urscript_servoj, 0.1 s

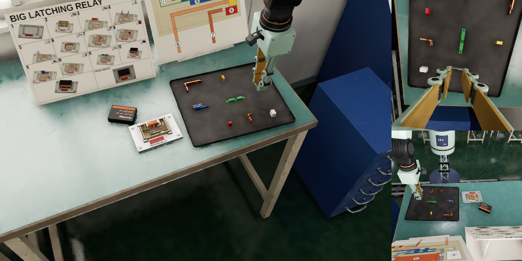R joints 11 53 96 0 30 -97, 844 -159 80, 1 0 -100, 100 -8 1, 27. Torso joints 236. Camera 134 393 975, 54 -24 -81, -38 -92 2
servoj([0.1931, 0.9252, 1.6791, 0.0018, 0.5256, -1.6868])
rq_move(216)
set_torso([0.236])

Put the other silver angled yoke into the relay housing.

servoj([0.1193, 0.9087, 1.6975, -0.0013, 0.5336, -1.6300])
rq_move(222)
